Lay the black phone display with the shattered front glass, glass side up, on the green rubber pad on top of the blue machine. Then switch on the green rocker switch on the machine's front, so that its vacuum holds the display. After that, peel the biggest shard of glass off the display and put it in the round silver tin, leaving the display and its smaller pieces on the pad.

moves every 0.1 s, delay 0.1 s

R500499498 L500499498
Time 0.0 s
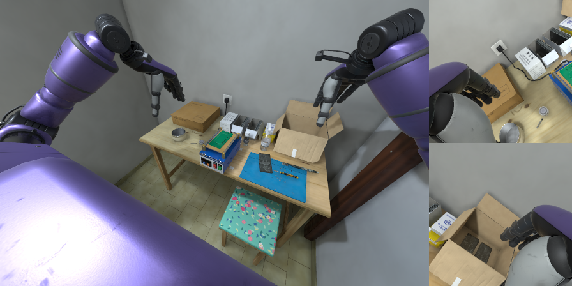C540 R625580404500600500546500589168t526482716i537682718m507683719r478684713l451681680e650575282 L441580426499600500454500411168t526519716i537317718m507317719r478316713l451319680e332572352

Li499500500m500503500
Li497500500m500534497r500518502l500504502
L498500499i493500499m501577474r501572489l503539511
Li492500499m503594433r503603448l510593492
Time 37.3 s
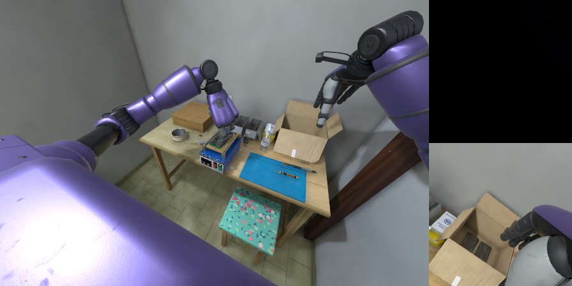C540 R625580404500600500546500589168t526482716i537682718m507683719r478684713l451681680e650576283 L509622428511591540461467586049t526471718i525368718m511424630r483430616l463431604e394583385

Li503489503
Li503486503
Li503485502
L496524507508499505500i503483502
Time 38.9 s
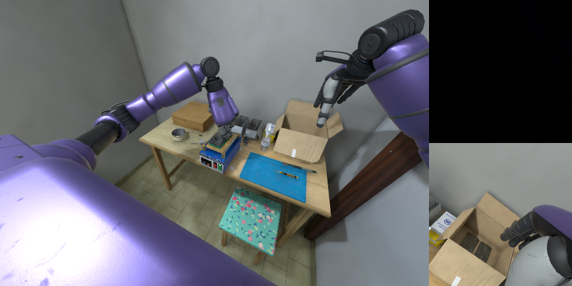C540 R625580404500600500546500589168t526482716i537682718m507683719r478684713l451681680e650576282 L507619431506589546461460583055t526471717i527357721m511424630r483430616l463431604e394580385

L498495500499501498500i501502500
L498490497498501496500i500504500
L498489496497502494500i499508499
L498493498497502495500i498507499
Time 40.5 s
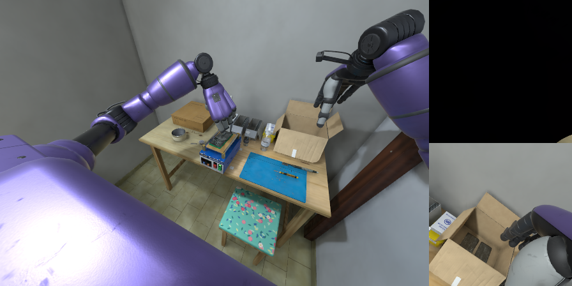C540 R625580404500600500546500589168t526482716i537682718m507683719r478684713l451681680e650576282 L507616430515590540461469586051t526471718i526365719m511424630r483430616l463431604e391581383

L506509486499499504500
L507511485500499505500
L505510489500499504500e516501503
L501508494
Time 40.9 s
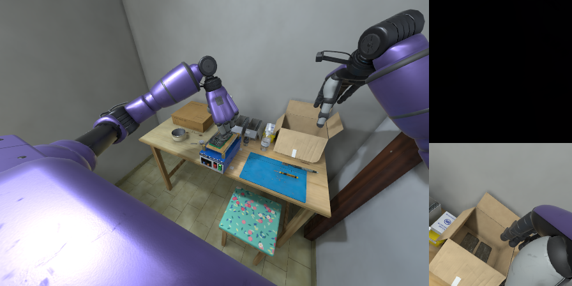C540 R625580404500600500546500589168t526482716i537682718m507683719r478684713l451681680e650576282 L508620426510591540461467586051t526471718i526365719m511424630r483430616l463431604e394582384

L499508498
L498507502
L497508506
L496510508
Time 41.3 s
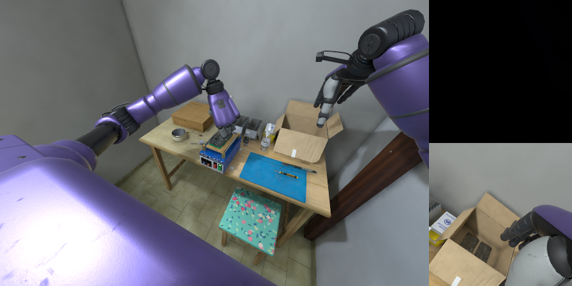C540 R625580404500600500546500589168t526482716i537682718m507683719r478684713l451681680e650576282 L509622425509592539461467586050t526471718i526367719m511424630r483430616l463431604e394582384

L495512509
L495515510i501498501
L495518511
L495520511506499503500
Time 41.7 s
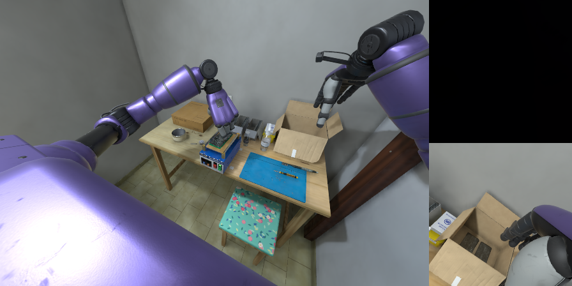C540 R625580404500600500546500589168t526482716i537682718m507683719r478684713l451681680e650576283 L508623428511593536461471588050t526471718i525366719m511424630r483430616l463431604e394583384

L495522511508498504500i502499501
L496522510508498505500i503500502
Li503502502
Li504503502
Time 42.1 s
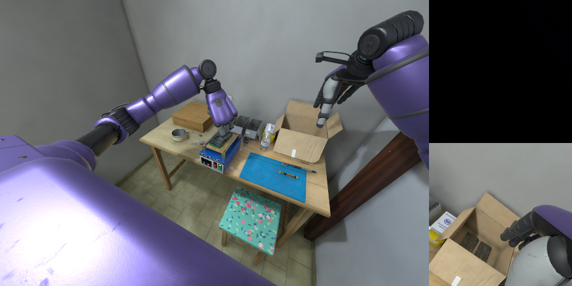C540 R625580404500600500546500589168t526482716i537682718m507683719r478684713l451681680e650576283 L508623429512593536461471587052t526471718i524362719m511424630r483430616l463431604e394583385

hold
L496523508510498505500i504504501
L496523507513497506500
L496522506516496508500
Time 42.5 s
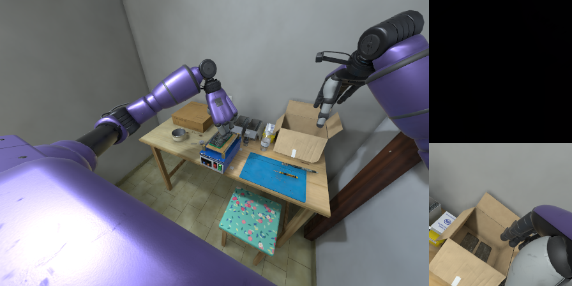C540 R625580404500600500546500589168t526482716i537682718m507683719r478684713l451681680e650576283 L508623429512593536461471588052t526471718i525363719m511424630r483430616l463431604e394583385

L496520508515497507500i504505502
L495518510511498506500i505506502
L494516512
L495514512
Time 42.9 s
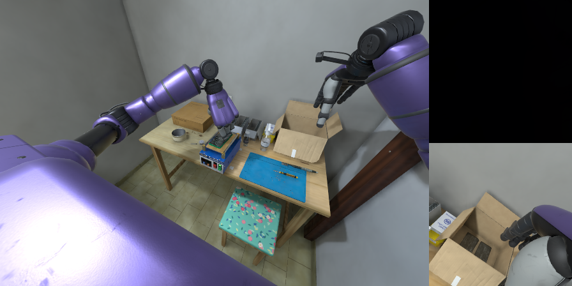C540 R625580404500600500546500589168t526482716i537682718m507683719r478684713l451681680e650576283 L508621429508590543460463584052t526471718i526361720m511424630r483430616l463431604e393581385

L495512511i504510500
L495510510i504512500
L495508509i503514499
L495506508i503517499
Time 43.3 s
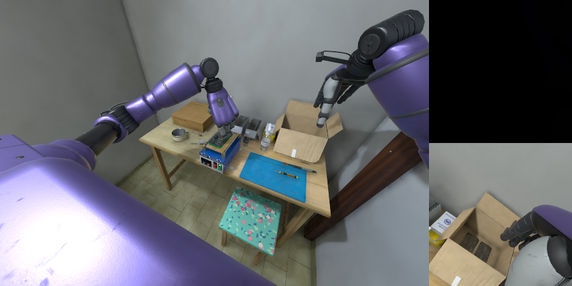C540 R625580404500600500546500589168t526482716i537682718m507683719r478684713l451681680e650576283 L508620430507590544460462584055t526471717i527357721m511424630r483430616l463431604e394581385

L495504508505499503500i502519499
L495500508503500501500i502521498
L494495506502501498500i502523498
L494490503501501495500i502525497
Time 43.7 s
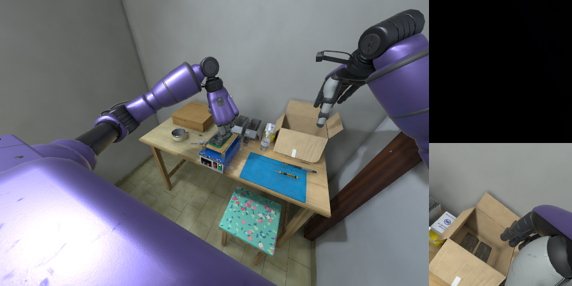C540 R625580404500600500546500589168t526482716i537682718m507683719r478684713l451681680e650576282 L507620431508590543460463584049t526471717i528368720m511424630r483429616l463431604e393580384

L496489497499501492500i498496500
L497492496498501493500i497488501
L497497498499501496500i497487501
hold
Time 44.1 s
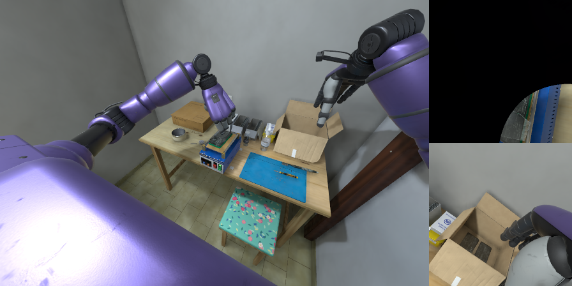C540 R625580404500600500546500589168t526482716i537682718m507683719r478684713l451681680e650576282 L506616430517590541458469585047t526471718i527372719m511424630r483429616l463431604e388582383

L500500499500500500500
hold
Lt500496497i500504499
L500496500499499500500t501489490i501512485
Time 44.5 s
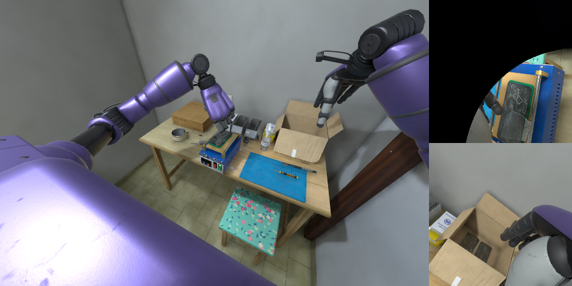C540 R625580404500600500546500589168t526482716i537682718m507683719r478684713l451681680e650576282 L506616430518589541458469586050t526471718i526366719m511424630r483429616l463431604e387582382

L502493500498498500500t503486484i502512484
L504497500496494501500t502490484i502511482
L505505500494491502500t500499496i501503491
L506511502492489502500t500499496i501503495
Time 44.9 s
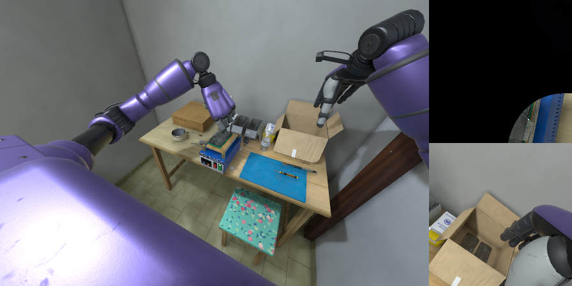C540 R625580404500600500546500589168t526482716i537682718m507683719r478684713l451681680e650576282 L507615431516591538455472585028t529456702i528380702m511424630r483429616l463431604e389581383

L507511503492487501500t500497495i500502499
L507510502492487501500i500502500
L507510501492487501500
L506510502492487501500t500501503i500501500e517504502
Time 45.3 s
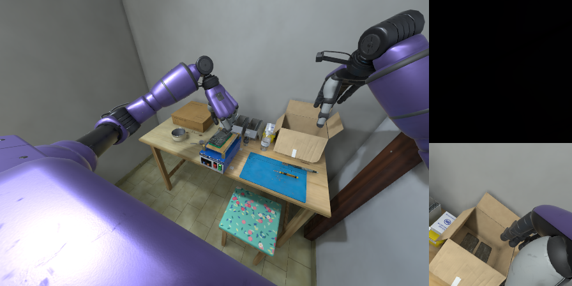C540 R625580404500600500546500589168t526482716i537682718m507683719r478684713l451681680e650576282 L510621431505597525438483577024t528454696i529383698m511424630r483429616l463431604e396584384

L506511502493487501500t501497502i501505499m500500497r500500497l500500498e516503502
L506510502493488501500t500500501i500502500m499500500r500500499l501500500
L505510501494490501500t501495497i501505499m500500497r500500497l501500498
L504509501496492500500t500500498i499497500m500500502r500500502l501500502
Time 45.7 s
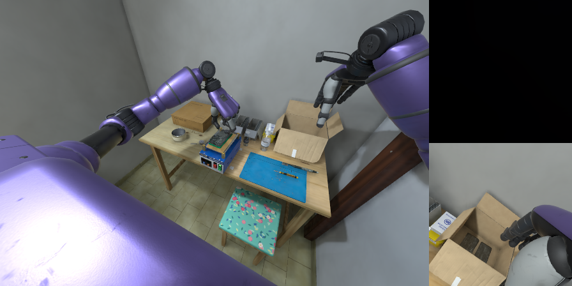C540 R625581404500600500546500589168t526482716i537682718m507683719r478684713l451681680e650576282 L512626432498599512425491565022t529453697i529386697m511424628r483430614l463431603e400585384

L502509500498495499500
L501509499500498499500i499497501l500500502
L499509499
L496505501501499500500
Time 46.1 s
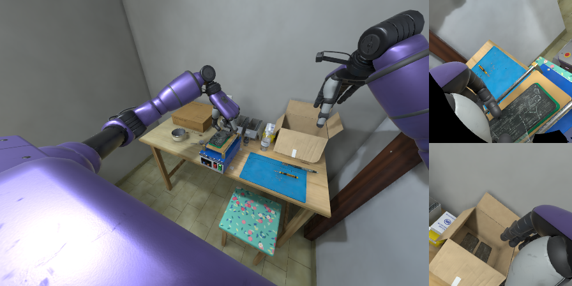C540 R625581404500600500546500589168t526482716i537682718m507683719r478684713l451681680e650576282 L513631432497600508420493560023t529453696i529383698m511424630r483430616l463431604e400587383

L494501502501498500500
L492500503501497499500
L492500503500497499500
L491500504500497500500
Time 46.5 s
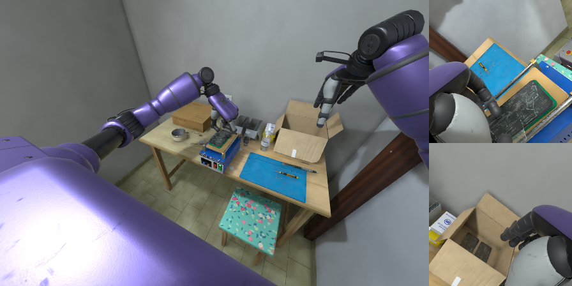C540 R625581404500600500546500589168t526482716i537682718m507683719r478684713l451681680e650576282 L511631433497600508419493558023t529453696i529384698m511424630r483430616l463432604e397588383

L491500504
L492500504500498500500
L492500503500497500500
L492500503501497500500
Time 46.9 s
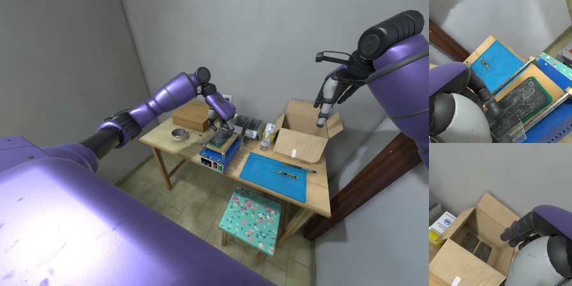C540 R625581404500600500546500589168t526482716i537682718m507683719r478684713l451681680e650576282 L508631435498600508417494555023t529453696i529384698m511424630r483430616l463432604e395588382

L493499503501498500500
L496492501
L499484499500499500500t500499500i500504500
L498477498500498498500t500491500i501510500
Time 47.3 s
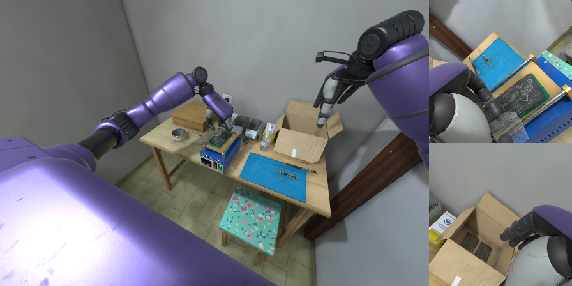C540 R625581404500600500546500589168t526482716i537682718m507683719r478684713l451681680e650576282 L505630437498600508415494552023t529453696i529384698m511424630r483430616l463432604e392587382

L494477499499496495500t501491500i501506500
L489484500499494491500t501495500i501506500e485504495
L485491501498492488500t500499500i500504500
L483493502497491486500
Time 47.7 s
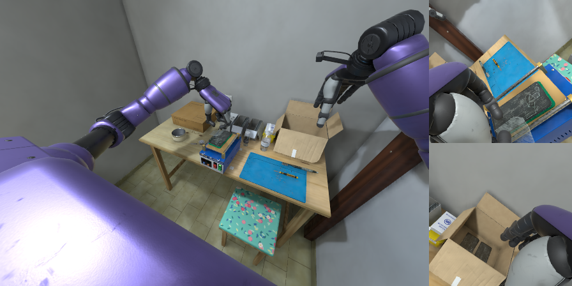C540 R625580404500600500546500589168t526482716i537682718m507683719r478684713l451681680e650576282 L503622437504600508412500547011t529444696i530391698m511424630r483430616l463431604e386586381

L483493502497491485500t500498500
L484493501497492486500t500501500i500501499
L484493501497492486500t501498499i501504498m500500498r500500498l500500498
L484494501497492486500t500498500i500500499m499500500r499500500l501500500
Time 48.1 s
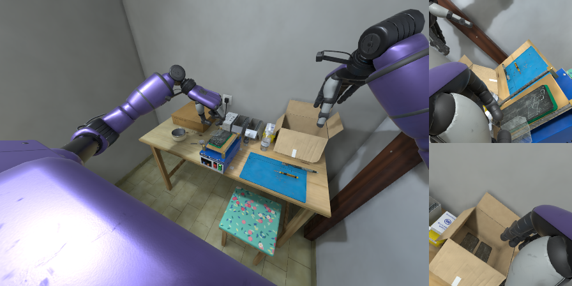C540 R625580404500600500546500589168t526482716i537682718m507683719r478684713l451681680e650576282 L498617437526596507408523533009t529444696i530394698m511424630r483430616l463431604e365593370

L484495501497492487500i500502499r500500499l500500499
L486495501498493490500i500499501r500500501l500500501
L490496500498495492500l500500501
L495498500
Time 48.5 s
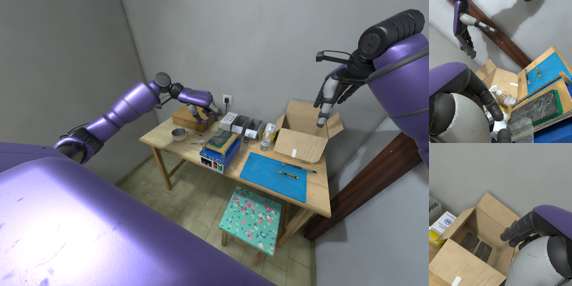C540 R625580404500600500546500589168t526482716i537682718m507683719r478684713l451681680e650576282 L493615438541591509410538522006t530442696i531395697m511424629r483430615l462431604e355597362

L498501499499499499500l501500500
hold
hold
L497502499500498497500
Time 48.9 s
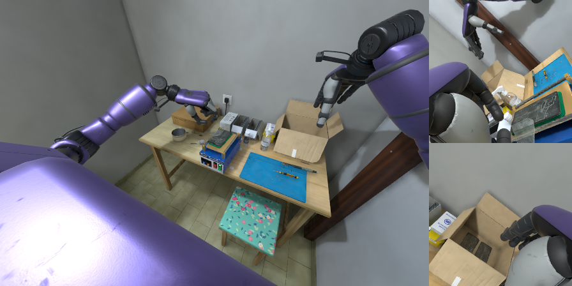C540 R625581404500600500546500589168t526482716i537682718m507683719r478684713l451681680e650576282 L492615438544589509411542519006t529442696i531394698m510424629r483430616l463432604e352598360

L496506498499496493500i501500500m499499501e497511492
L495510497498493489500e488512485
L495511497498492487500e487517480
L494512496498492487500
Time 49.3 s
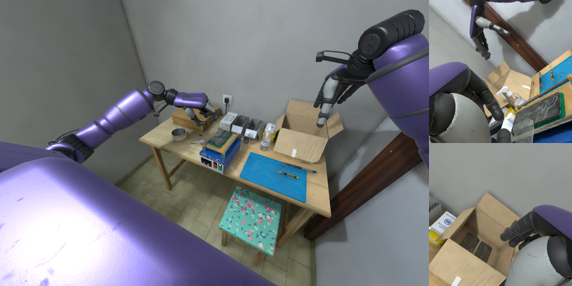C540 R625580404500600500546500589168t526482716i537682718m507683719r478684713l451681680e650576282 L492616438551585510414550513007t529442696i532394698m510424630r483430616l463432604e346599354

L494513496498492487500
L495514496498492487500
L496514496498492488500
L496514496498492488500
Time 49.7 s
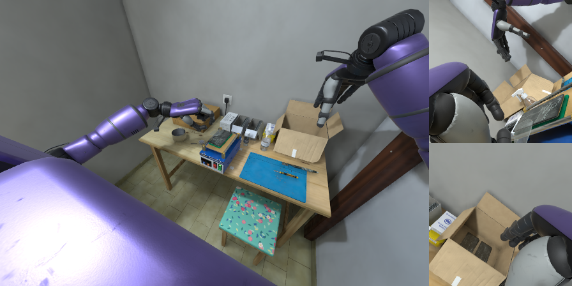C540 R625580404500600499546501589168t526482716i537682718m507683719r478684713l451681680e650576282 L490621437566573516426567501007t529442696i532394698m510424630r483430616l463432604e338609341

L496514496497492487500
L496515496497492487500e519545474
L497515496498492487500e523545473
L501517497498493489500
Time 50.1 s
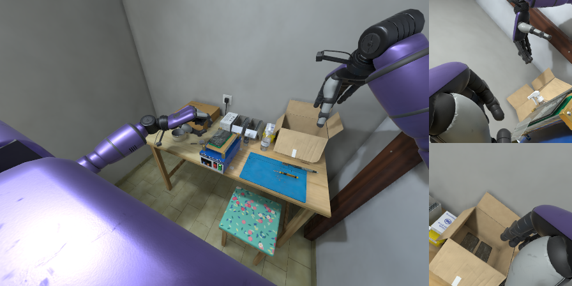C540 R625580404500600499546501589168t526482716i537682718m507683719r478684713l451681680e650576282 L489625436576560525441580489007t529442696i532394698m510424630r483430616l463432604e339626325

L506521499498496492500
L510520502498498496500
L512512504
L513504504500500500500
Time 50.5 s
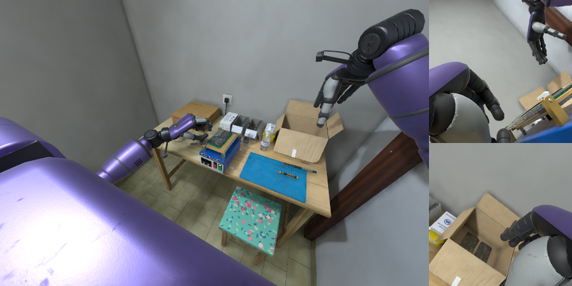C540 R625580404500600500546500589168t526482716i537682718m507683719r478684713l451681680e650576282 L491633437582550529453587483007t529442696i532394698m510424630r483430616l463432604e349642314

L512500503
L512500502
L511499503e510498516
L508499502
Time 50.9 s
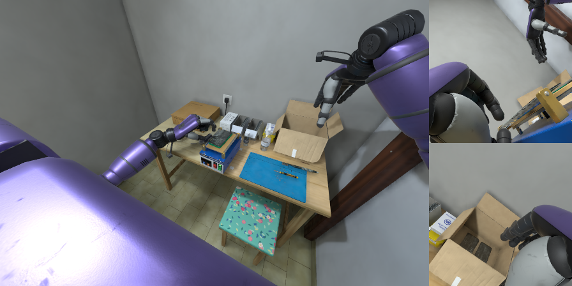C540 R625580404500600500546500589168t526482716i537682718m507683719r478684713l451681680e650576282 L498635439582550529453587483007t529442696i532394698m510424630r483430616l463432604e354643319

hold
L499499498
hold
hold
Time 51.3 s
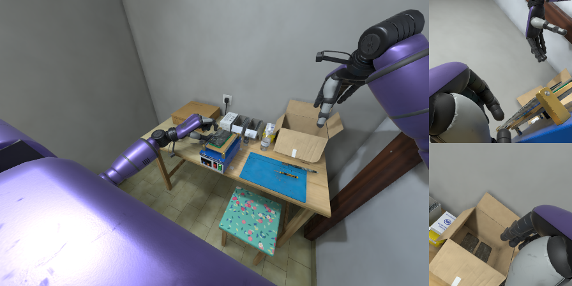C540 R625580404500600500546500589168t526482716i537682718m507683719r478684713l451681680e650576282 L500635440582550529453587483007t529442696i532394698m510424630r483430616l463432604e354643319

L499500499t500495500i500505500
L498500499
Li500506500
L498499498t500497500i500506499
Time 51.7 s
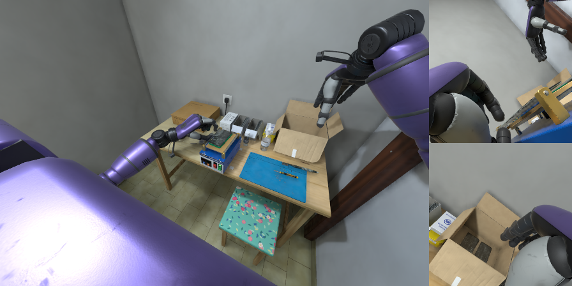C540 R625580404500600500546500589168t526482716i537682718m507683719r478684713l451681680e650576282 L499635440582550529453587483001t530438696i532397699m510424630r483430616l463432604e354643319

L498499498i501506499
L498499498t500498500i500502499
L498500499t500501499i500502498m500500499r500500499
L498500499t500499498i500504497m500500496r500499496l500500497
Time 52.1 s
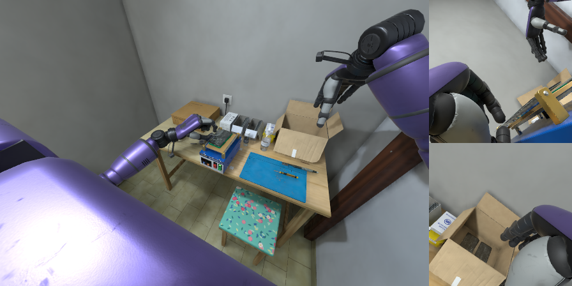C540 R625580404500600500546500589168t526482716i537682718m507683719r478684713l451681680e650576282 L499635439582550530453587483000t529436696i533400699m510424630r483430616l463432604e353643319

Lt501497498i501507497m501501494r500500495l501499495
Li500506498m501500494r500500495
Lt501496498m501500494r500500495l501499496
Lt500496498m501500494r500499495l501499496
